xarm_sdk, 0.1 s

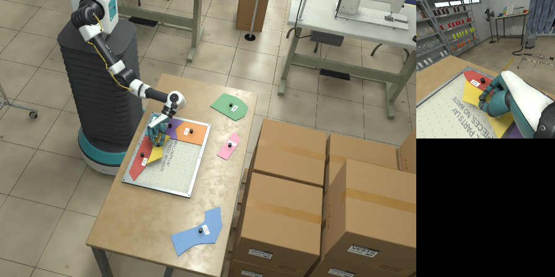R 479 -558 50, 29 -68 -68, -92 -38 0, 4, tips 15 31 124, 16 57 126, 7 44 69, -10 40 62, -20 38 55. Base. Camera 846 -1615 1517, -8 62 -78, 97 22 8
arm.set_servo_cartesian([478.8, -557.7, 50.2, -179.7, -47.3, -67.6])
arm.set_gripper_position(36)
arm.move_thumb(14.5, 31.4, 124.4)
arm.move_index(15.9, 56.9, 125.6)
arm.move_middle(6.7, 44.0, 69.0)
arm.move_ring(-9.6, 40.0, 61.7)
arm.move_little(-20.2, 38.0, 54.9)
base.move(0.0, 0.0, 0.0)

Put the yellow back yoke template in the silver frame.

arm.set_servo_cartesian([478.7, -557.5, 43.7, -179.6, -47.3, -67.7])
arm.set_gripper_position(0)
arm.move_thumb(16.0, 43.9, 121.0)
arm.move_index(17.9, 43.9, 121.3)
arm.move_middle(6.6, 43.9, 68.8)
arm.move_ring(-9.8, 40.2, 61.7)
arm.move_little(-20.1, 38.5, 55.4)
base.move(-0.1, 0.1, 0.0)
